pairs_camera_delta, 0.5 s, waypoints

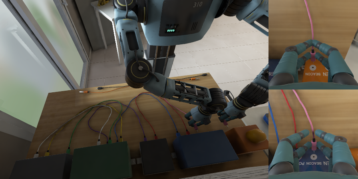R 311 167 639, 4 59 81, 99 -13 5, 12, tips 18 -17 130, 19 12 128, -19 15 131, -19 -11 131. L 470 145 647, 4 59 81, 99 -13 5, 0, tips 18 3 131, 19 -7 131, -19 -12 130, -19 11 129. Base. Camera 674, -4 -59 -81

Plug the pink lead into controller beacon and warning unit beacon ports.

R: position x=+0 y=+0 z=+0 grip=-8 thumb thumb_x=+0 thumb_y=+1 thumb_z=-1 index index_x=+0 index_y=+0 index_z=-1 middle middle_x=+0 middle_y=-9 middle_z=-4 ring ring_x=+0 ring_y=+9 ring_z=-4 | L: position x=+0 y=+0 z=+0 thumb thumb_x=+0 thumb_y=-27 thumb_z=-20 index index_x=+0 index_y=+39 index_z=-32 middle middle_x=+0 middle_y=+34 middle_z=-23 ring ring_x=+0 ring_y=-35 ring_z=-24 | base forward=+0 left=+0 turn_left=+0.0
